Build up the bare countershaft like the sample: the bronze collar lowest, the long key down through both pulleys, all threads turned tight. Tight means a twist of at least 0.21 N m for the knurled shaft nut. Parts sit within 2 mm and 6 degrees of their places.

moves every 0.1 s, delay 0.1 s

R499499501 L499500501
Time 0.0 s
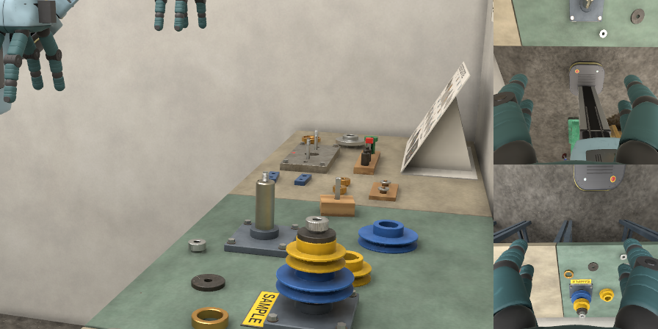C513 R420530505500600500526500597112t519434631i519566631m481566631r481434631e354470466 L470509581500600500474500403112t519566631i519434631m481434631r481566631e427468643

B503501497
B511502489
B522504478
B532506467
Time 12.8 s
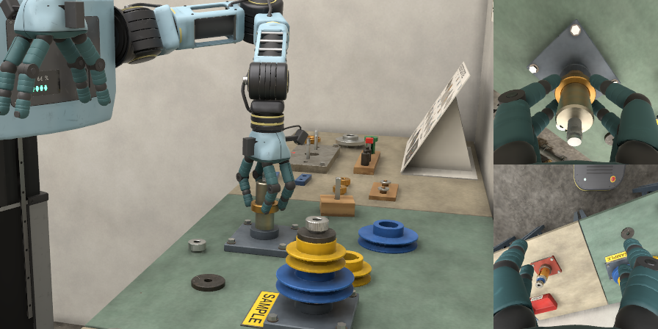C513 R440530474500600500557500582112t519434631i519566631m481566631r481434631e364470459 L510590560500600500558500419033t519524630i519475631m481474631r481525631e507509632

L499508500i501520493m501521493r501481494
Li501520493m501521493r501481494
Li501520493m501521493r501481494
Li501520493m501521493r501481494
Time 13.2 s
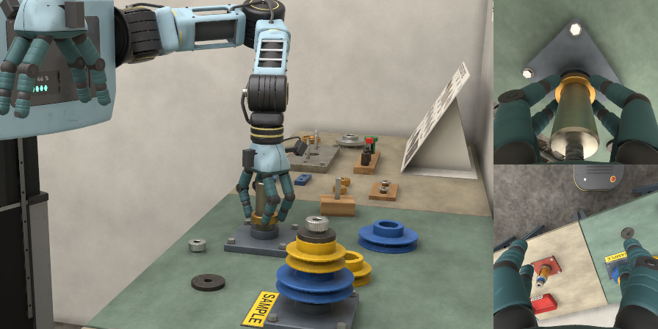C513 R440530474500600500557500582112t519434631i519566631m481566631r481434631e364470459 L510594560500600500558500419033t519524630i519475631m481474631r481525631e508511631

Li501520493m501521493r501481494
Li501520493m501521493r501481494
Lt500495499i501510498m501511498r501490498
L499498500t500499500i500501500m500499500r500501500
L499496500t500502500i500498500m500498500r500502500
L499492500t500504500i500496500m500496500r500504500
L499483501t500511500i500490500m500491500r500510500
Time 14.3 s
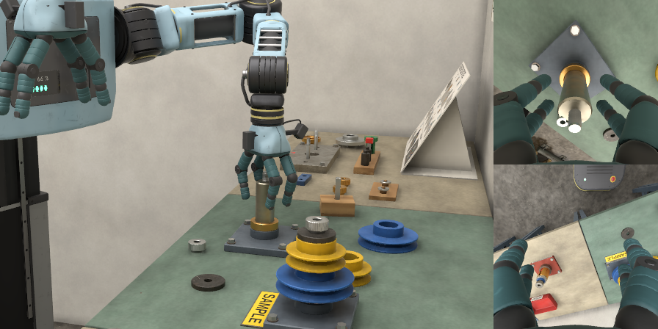C513 R440530474500600500557500582112t519434631i519566631m481566631r481434631e364470459 L510583560500600500558500419059t519537631i519462631m481463631r481537631e506509634

L502451501
L510463501
L523474501e499491498
L538487500e502494493
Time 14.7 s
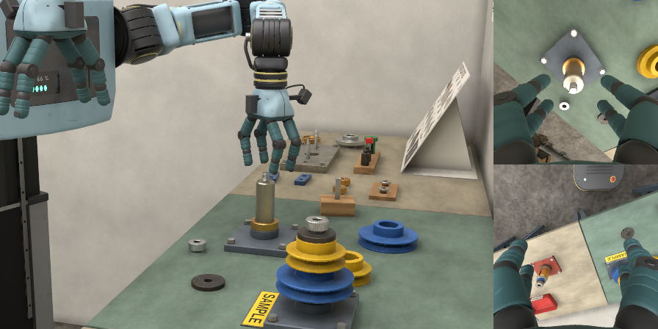C513 R440530474500600500557500582112t519434631i519566631m481566631r481434631e364470459 L512568560500600499558500419060t518538631i519462631m481462631r481537631e505505636

L553496500e504496490
L563505500e507500484
L570510501e509501479
L572515501
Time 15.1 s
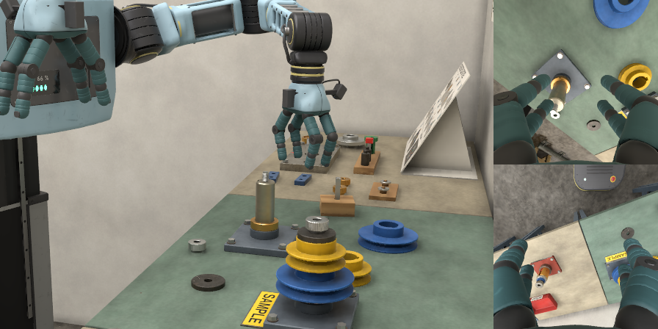C513 R440530474500600500557500582112t519434631i519566631m481566631r481434631e364470459 L530567560499600500558501419060t518538631i519462631m481462631r481537631e506504634

L573519501
L570524501
L565530501
L553535501
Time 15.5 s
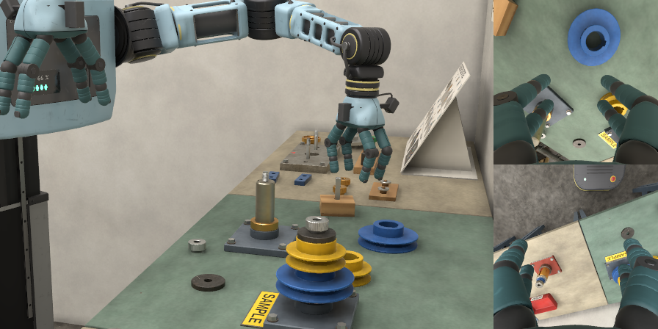C513 R440530474500600500557500582112t519434631i519566631m481566631r481434631e364470459 L554574561498600500558501419060t518538631i519462631m481462631r481537631e510506624

L538538501
L523535501
L510528501
L503518501
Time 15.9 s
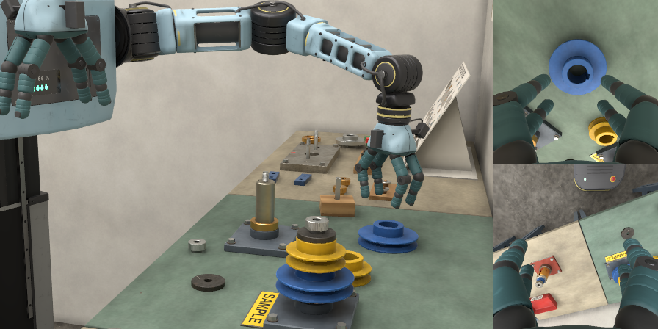C513 R440530474500600500557500582112t519434631i519566631m481566631r481434631e364470459 L566586561499600500558501419060t518538631i519462631m481462631r481537631e512512614

hold
hold
hold
hold
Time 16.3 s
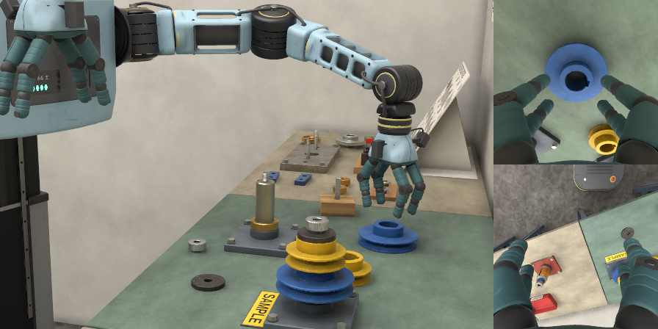C513 R440530474500600500557500582112t519434631i519566631m481566631r481434631e364470459 L567589562500600500558500419060t518538631i519462631m481462631r481537631e513514612

L499500500
hold
Lt500497500i500504500m500504500r500497500
L499502500t500496500i500506500m500506500r500494500
L499506500t500497500i500504500m500503500r500497500
L499512500t500495500i500507499m500507499r500493499
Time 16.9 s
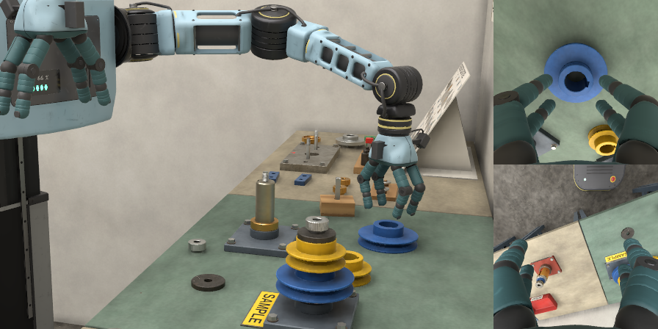C513 R440530474500600500557500582112t519434631i519566631m481566631r481434631e364470459 L567590561500600500558500419053t518535631i519465631m481466631r481534631e513514612

L499517500t500500501i500500499m500499500r500501500
L499519500i500499500m500499500r500501500
L499519501t500502500
L499515501
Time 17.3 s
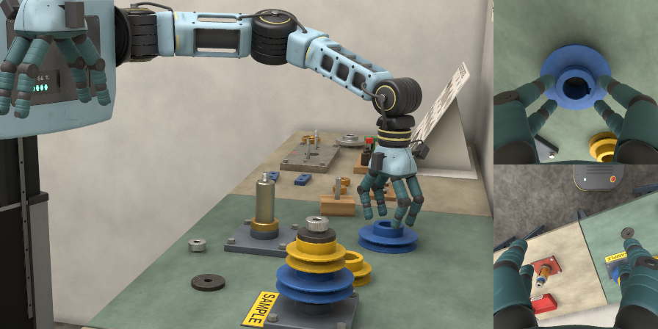C513 R440530474500600500557500582112t519434631i519566631m481566631r481434631e364470459 L567595561500600500558500419051t518534632i519467631m481467631r481533631e513516611

L499511501
L499506500
hold
hold
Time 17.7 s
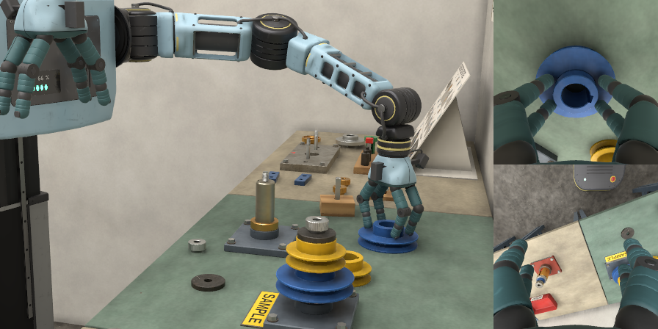C513 R440530474500600500557500582112t519434631i519566631m481566631r481434631e364470459 L567599561500600500558500419052t518534631i519466631m481466631r481534631e513519610

hold
Lt500495500i500505500m500505500r500495500
hold
Lt500495500i500505500m500505500
Lt500495500i500505500m500505500r500495500
Lt500495500i500501500m500501500r500495500
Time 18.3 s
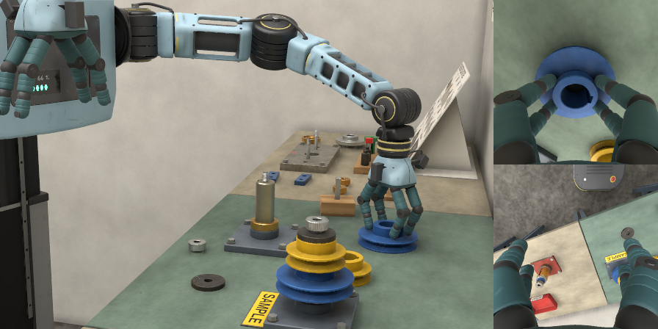C513 R440530474500600500557500582112t519434631i519566631m481566631r481434631e364470459 L567599561500600500558500419043t518529631i519470631m481470631r481529631e513519610

Lt500501500r500499500
Lt500491498i500515496m500515496r500487497
Lt500482494i500530490m500530490r500474491
Lt500475491i500539483m500539483r500464484
L499494501i500537484m500537484
L498487501500501500500
L495474501500506500500
L491460500500513500500
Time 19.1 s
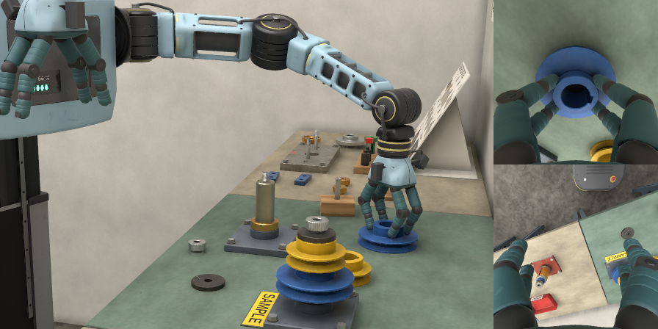C513 R440530474500600500557500582112t519434631i519566631m481566631r481434631e364470459 L567599562500600500558500418038t519527630i519473631m481473631r481526631e513519610

L481449500500527500500e497474518
L471440500500542500500
L462441499500554500500
L456446500500561500500
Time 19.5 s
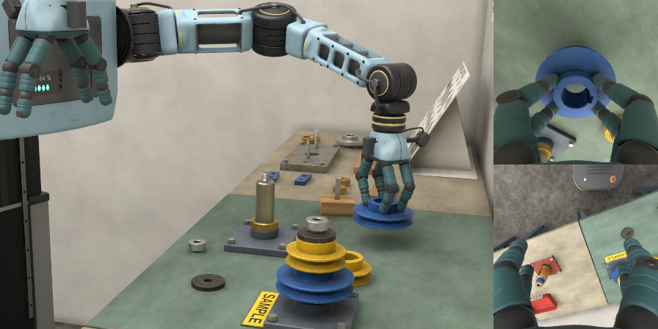C513 R440530474500600500557500582112t519434631i519566631m481566631r481434631e364470459 L563586562500600500535500406038t519527630i519473631m481473631r481526631e512511617

L451453500500563500500
L448458500500564500500
L445462500500565500500
L443466500500565500500e491492521
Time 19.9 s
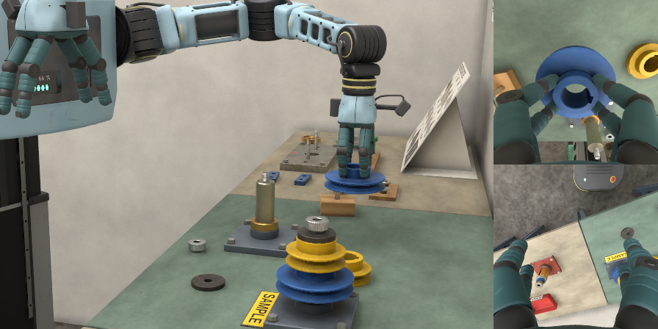C513 R440530474500600500557500582112t519434631i519566631m481566631r481434631e364470459 L548570561500600500465500406038t519527630i519473631m481473631r481526631e509506627

L442469501500565500500e492493517
L441472500500564500500e493495514
L440476501501559501500e494496512
L441483501501552501500e496498508
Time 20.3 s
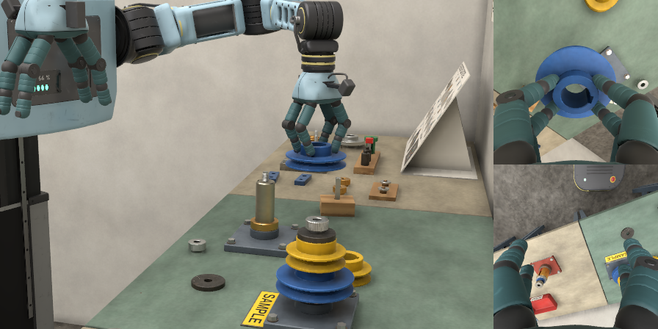C513 R440530474500600500557500582112t519434631i519566631m481566631r481434631e364470459 L530561561501600499411501455038t519527630i519473631m481473631r481526631e506504634

L449493500500538501500e497498505
L460504500500524501500e499501503
L475510500500512501500e500501500
L486512500
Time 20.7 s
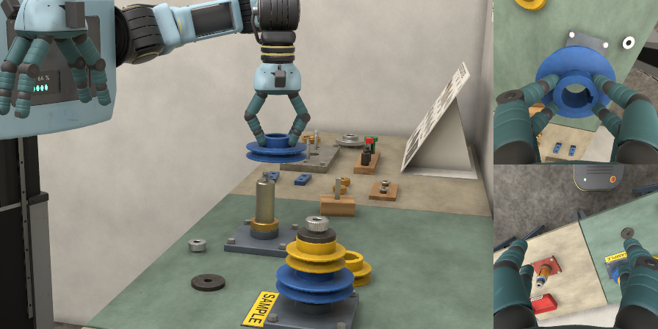C513 R440530474500600500557500582112t519434631i519566631m481566631r481434631e364470459 L513559560501600499400501502038t519527630i519473631m481473631r481526631e504504637

L494508501
hold
hold
L497496500
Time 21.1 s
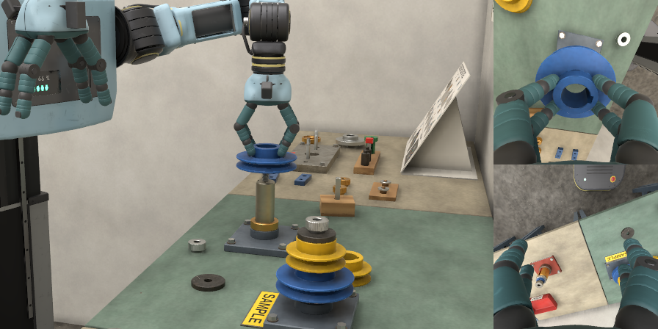C513 R440530474500600500557500582112t519434631i519566631m481566631r481434631e364470459 L510563560500600500400500506038t519527630i519473631m481473631r481526631e504505637

hold
hold
L498500500
L498504500501500499500
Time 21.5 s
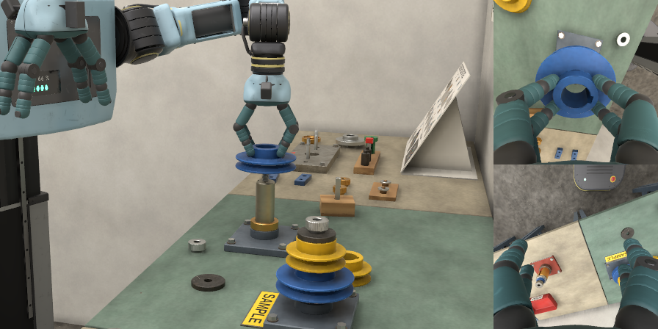C513 R440530474500600500557500582112t519434631i519566631m481566631r481434631e364470459 L510563560500600500400500506038t519527630i519473631m481473631r481526631e504505637

L497510500
L497513500
L498513500
L498512500
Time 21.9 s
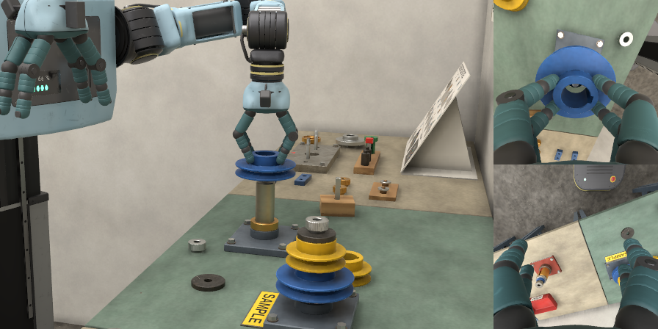C513 R440530474500600500557500582112t519434631i519566631m481566631r481434631e364470459 L509567560500600501400500506038t519527630i519473631m481473631r481526631e505506636

L498514500
L498518500i501536484m501536484r501465484
L498525500
L498530500i501536484m501536484r501465484
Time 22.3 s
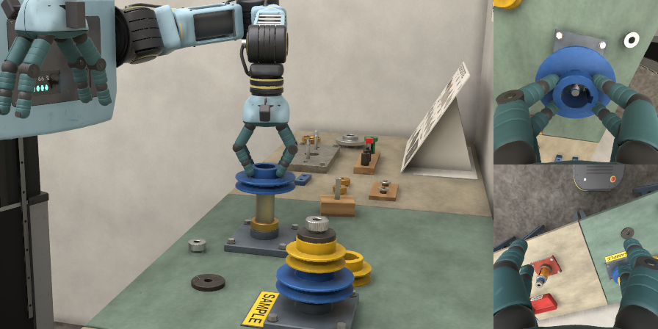C513 R440530474500600500557500582112t519434631i519566631m481566631r481434631e364470459 L509573560501600501400500506038t519527630i519473631m481473631r481526631e505508636

L497530500i501536484m501536484r501465484
L497526500i501536484m501536484r501465484
L497519500i501536484m501536484r501465484e502502495
L498512500i501536484m501536484r501465484
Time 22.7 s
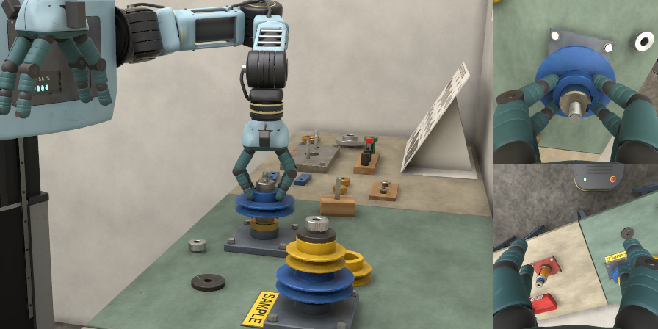C513 R440530474500600500557500582112t519434631i519566631m481566631r481434631e364470459 L509584560500600501400500506038t519526630i519473631m481473631r481526631e506511634

Li501536484m501536484r501465484
L498499500i501536484m501536484r501465484
Li501536484m501536484r501465484
Li502536484m502536484r502465484
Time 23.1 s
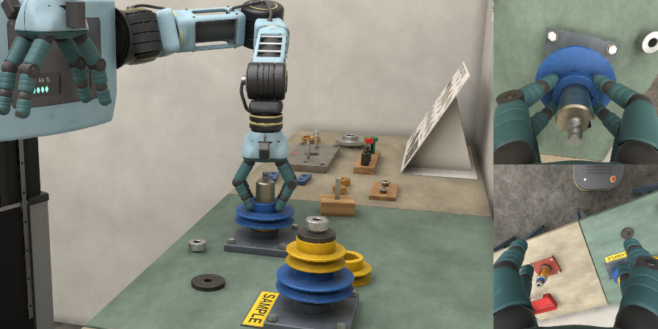C513 R440530474500600500557500582112t519434631i519566631m481566631r481434631e364470459 L509588560500600500400500506038t519526630i519473631m481473631r481526631e507511633

Li502536484m502536484r502465484
Li502536484m502536484r502465484
L498499500t499488497i501519494m501519494r501481494
Lt500499500i500500501m500501500r500500499
L498496500t500502500i500498500m500498500r500502500
L498492500t500504500i500497500m500497500r500504500
L498483500t500510500i500492499m500492499r500510500
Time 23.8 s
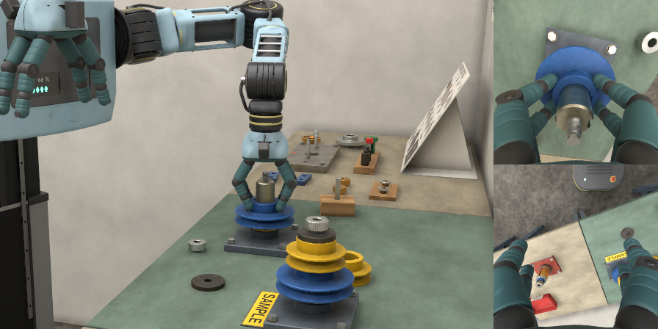C513 R440530474500600500557500582112t519434631i519566631m481566631r481434631e364470459 L509588560500600500400500506041t519528630i519470632m481470631r481528631e507511633

L498471500t500510500i500491499m500491499r500511500
L499460500t499506501i500493500r500507501
L499454501i500497500m500497500r500503500
L502456497
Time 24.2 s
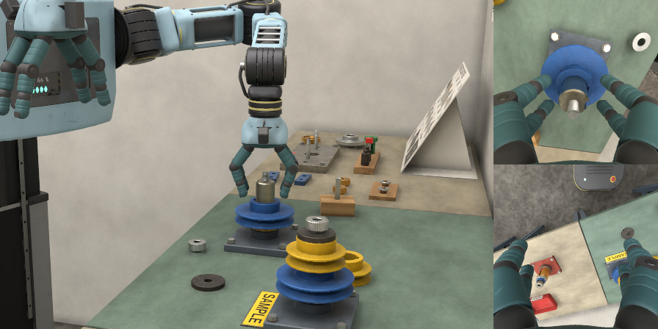C513 R440530474500600500557500582112t519434631i519566631m481566631r481434631e364470459 L509580560501600500400501506059t519537631i519462631m481462631r481537631e506509635

L507464491i500501500m500501501
L515476480
L524488468e511487467
L532499457500501500500
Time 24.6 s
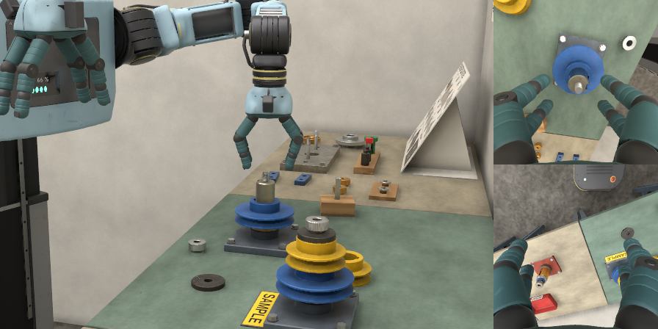C513 R440530474500600500557500582112t519434631i519566631m481566631r481434631e364470459 L511567557501600500400501506059t518537631i519462631m481462631r481538631e506506633

L538508448
L542514443499501500500
L543519442
L542525444499501499500
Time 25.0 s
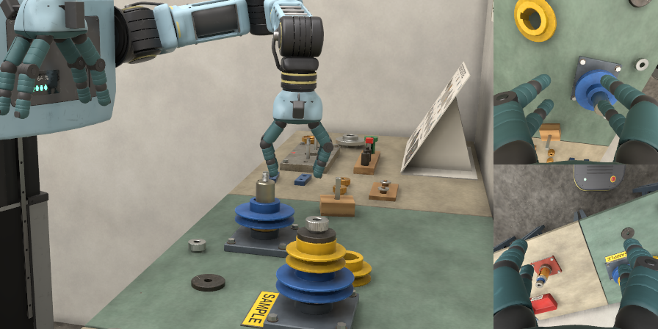C513 R440530474500600500557500582112t519434631i519566631m481566631r481434631e364470459 L524569542499600501400499507059t518537631i519462631m481462631r481538631e511504616

L539531448
L531537457
L522540470
L513536482
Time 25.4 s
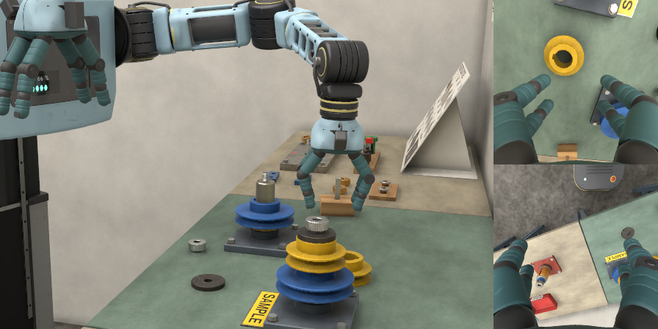C513 R440530473500600500557500582112t519434631i519566631m481566631r481434631e364470459 L538578524499600501400498508059t518537631i519462631m481462631r481538631e512510595

L506528493
L502518498
L501510501
hold
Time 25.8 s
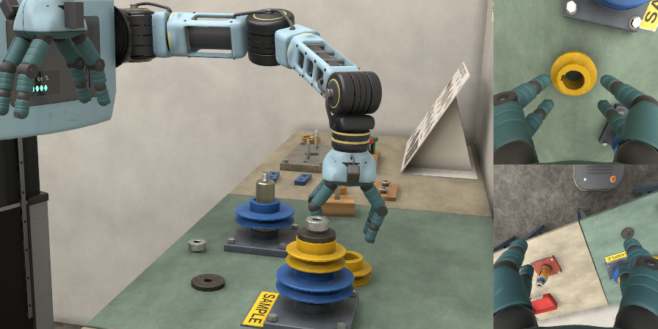C513 R440530473500600500557500582112t519434631i519566631m481566631r481434631e364470459 L541588520499600501400499508059t518537631i519462631m481462631r481538631e511516588

hold
L499500501
hold
hold
hold
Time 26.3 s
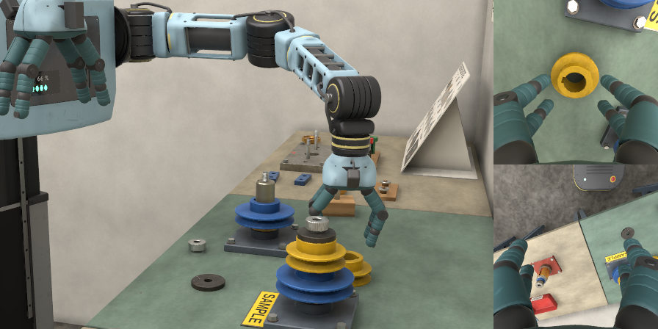C513 R440530473500600500557500582112t519434631i519566631m481566631r481434631e364470459 L541589520500600500400500508059t518537631i519462631m481462631r481538631e511516588

hold
L499499502
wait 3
L500502501r500499500
L500506501499500500500t500494499i500509499m500509499r500491499
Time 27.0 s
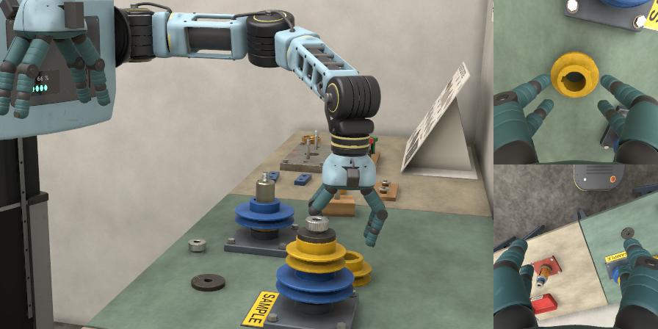C513 R440530473500600500557500582112t519434631i519566631m481566631r481434631e364470459 L541589520500600500400500508059t518537631i519462631m481462631r481538631e511516588

L501512501t500497500i500504500m500504500r500496500
L501517502t500492499i500513499m500513498r500487499
L501519501t500501500i500499500m500499500r500501501
L500519501t500501500e498507492
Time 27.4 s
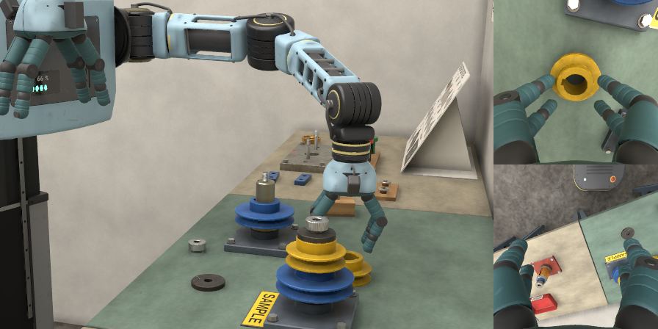C513 R440530473500600500557500582112t519434631i519566631m481566631r481434631e364470459 L542593520500600500400500508049t518533631i519468631m481468631r481532630e511518588

L499515501
L499511501r500503500
hold
hold
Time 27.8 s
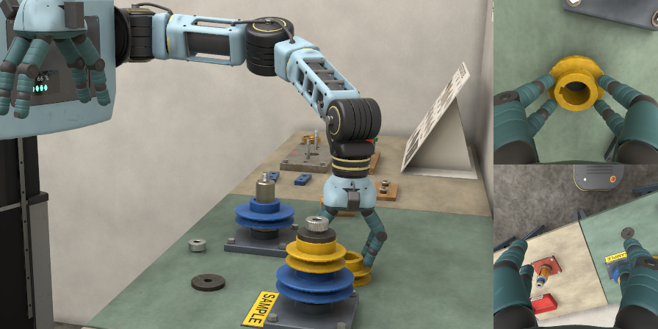C513 R440530473500600500557500582112t519434631i519566631m481566631r481434631e364470459 L542598520500600500400500508051t518534631i519467631m481467631r481533631e510520586

hold
hold
Lt500495500i500505500m500505500r500495500
hold
Lt500495500m500505500r500495500
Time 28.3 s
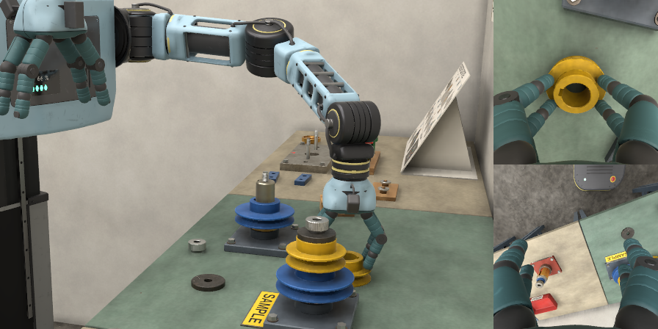C513 R440530473500600500557500582112t519434631i519566631m481566631r481434631e364470459 L542599520500600499400500508050t518533631i519467631m481467631r481533631e510520586

Lt501500500i500504500m500505500r500495500
Lt500501500i500501500m500505500r500495500
Lt500495499i500507499m500507499r500493499
Lt500484496i500521494m500521493r500478493
Lt500476492i500534487m500534486r500466486
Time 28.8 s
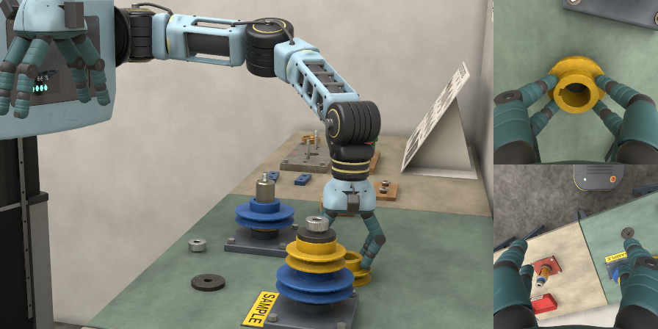C513 R440530473500600500557500582112t519434631i519566631m481566631r481434631e364470459 L542599520500600500400500508042t519529631i519471631m481472631r481529631e510520586

Lt500475491i500536484m500536483r500463483
L499494501i500535485m500535484r500464484
L499487502500498500500
L496474505500491500500t499477492
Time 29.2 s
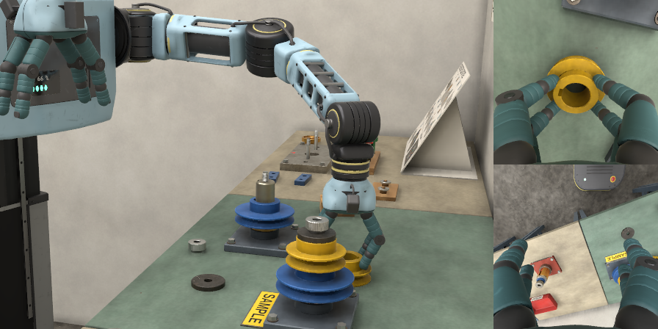C513 R440530473500600500557500582112t519434631i519566631m481566631r481434631e364470459 L542599520500600500400500508038t519527630i519473630m481474631r481526631e510520586

L492463509500480500500
L488456515500464500500
L485457519500449500500
L483461522499440500500
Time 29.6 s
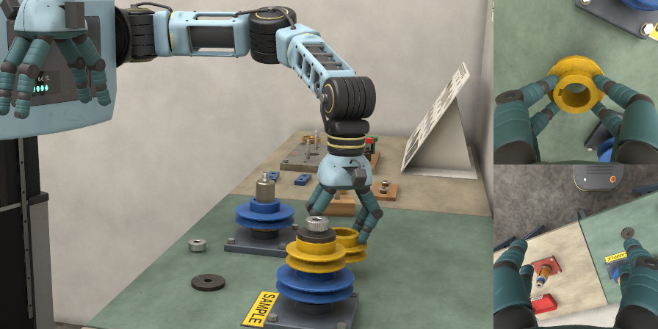C513 R440530473500600500557500582112t519434631i519566631m481566631r481434631e364470459 L540588523500600500402500481038t519527630i519473630m481474631r481526631e512514591

L482466523499436501500
L481470524500435501500e500480527
L481472524500434501500e499482526
L480473525500434501500e497480527
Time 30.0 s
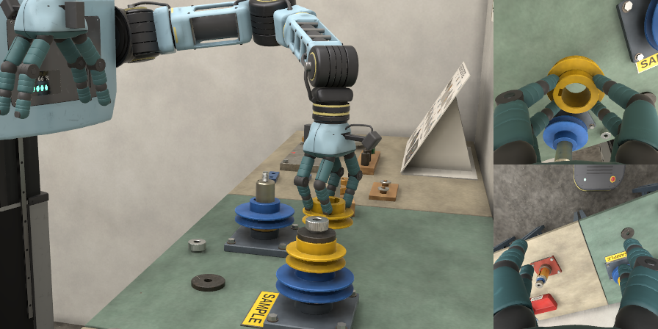C513 R440530474500600500557500582112t519434631i519566631m481566631r481434631e364470459 L534578530501600499439500420038t519527630i519473630m481474631r481526631e512507602

L479473526500434501500
L479474527500434501500
L479475527500434501500
L479476527500434501500
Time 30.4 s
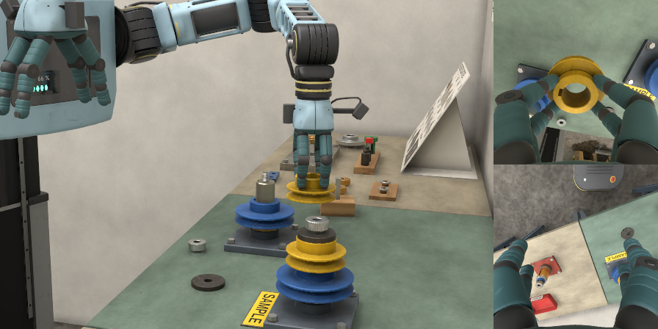C513 R440530474500600500557500582112t519434631i519566631m481566631r481434631e364470459 L527570539501600499511499401038t519527630i519473630m481474631r481526631e511501612

L478476527500434501500e493490525
L478477528501434501500e492490525
L477478528501435501500e491491527
L476480531500437501500e489494530
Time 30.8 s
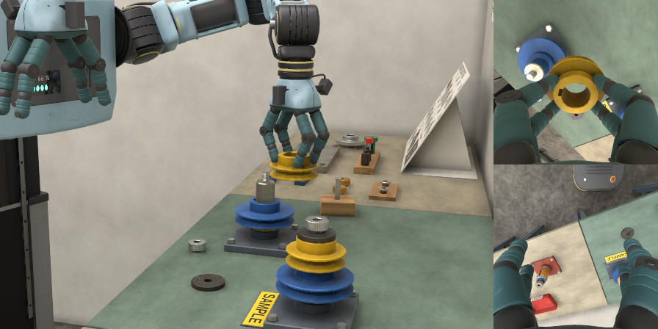C513 R440530474500600500557500582112t519434631i519566631m481566631r481434631e364470459 L520562547501600499576499436038t519527630i519473630m481474631r481526631e508498622

L474484533500441501500e488498532
L475493531500454501500
L479502526501468501500
L486509517501483501500
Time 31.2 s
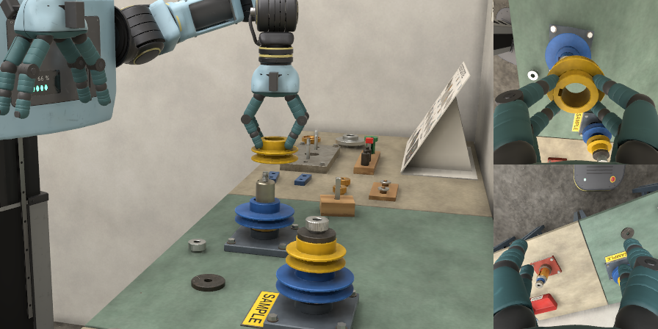C513 R440530474500600500557500582112t519434631i519566631m481566631r481434631e364470459 L512559557501600499600499492038t519527630i519473630m481474631r481526631e504497633

L492511509
L496508503500497500500
L497504501500499500500
hold
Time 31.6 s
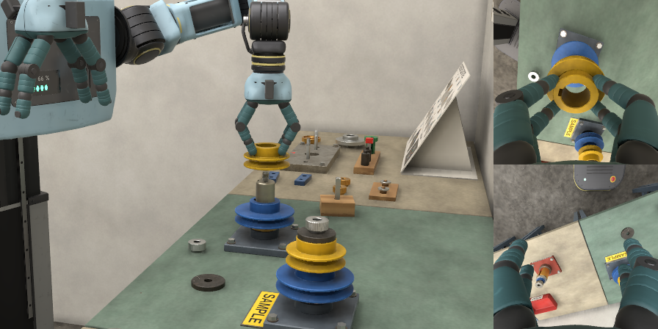C513 R440530474500600500557500582112t519434631i519566631m481566631r481434631e364470459 L510563560500600500600500503038t519527630i519473630m481474631r481526631e503499636

L498498501
hold
Li501535484
L499499500
L499503500501501501500
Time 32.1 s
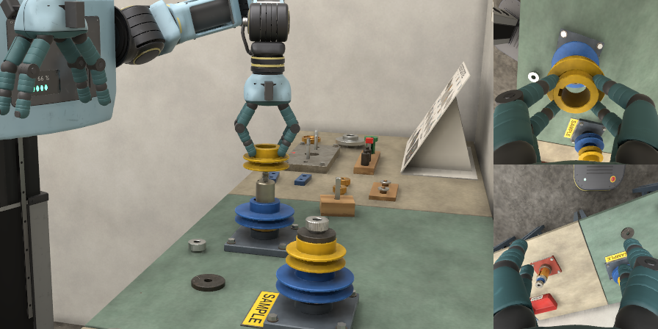C513 R440530474500600500557500582112t519434631i519566631m481566631r481434631e364470459 L510563560500600500600500503038t519527630i519473630m481474631r481526631e503500636

L499508500
L498513500
L498515500
L498514500
